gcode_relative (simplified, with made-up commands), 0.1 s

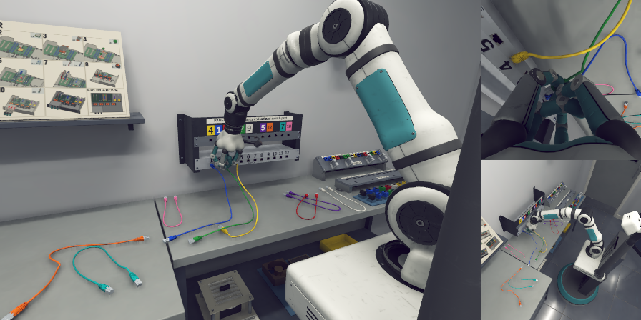R 699 119 1027, 32 3 -95, -20 98 -3, 6, tips 0 -5 139, -14 5 115, 5 9 139, -8 14 140, 20 7 90. Base. Camera -142 447 1308, 87 -40 -27, -41 -91 2

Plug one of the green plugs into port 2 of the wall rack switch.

G91 G1 X2.9 Y-0.7 Z-1.2 A0.0 B0.0 C0.0 S0.0
